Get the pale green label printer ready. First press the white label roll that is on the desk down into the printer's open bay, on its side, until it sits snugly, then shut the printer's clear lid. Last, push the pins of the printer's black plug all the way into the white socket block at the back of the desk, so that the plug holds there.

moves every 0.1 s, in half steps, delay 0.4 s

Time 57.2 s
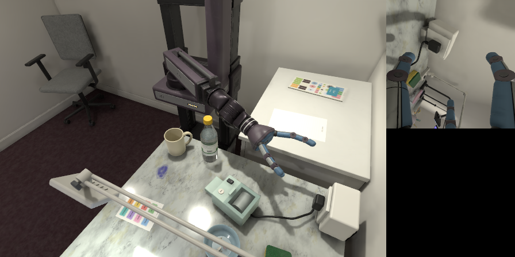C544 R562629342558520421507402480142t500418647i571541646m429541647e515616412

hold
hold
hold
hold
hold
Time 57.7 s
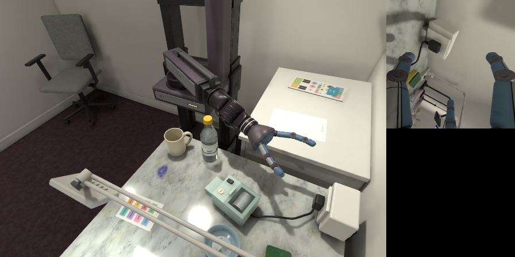C544 R562629342558520421507402480142t500418647i571541646m429541647e515616412

done
